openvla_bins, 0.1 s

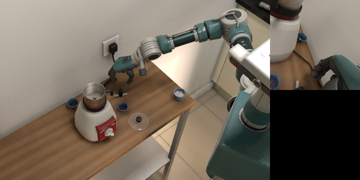R -57 -38 1450, -6 62 78, -99 -13 2, 41, tips 15 19 124, 23 75 125, 6 75 126, -10 40 66, -22 39 60. Base. Camera 2074, 6 -62 -78

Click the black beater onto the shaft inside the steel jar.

127 134 136 128 128 128 87 128 132 127 128 125 128 128 125 128 129 128 126 128 128 128 128 128 128
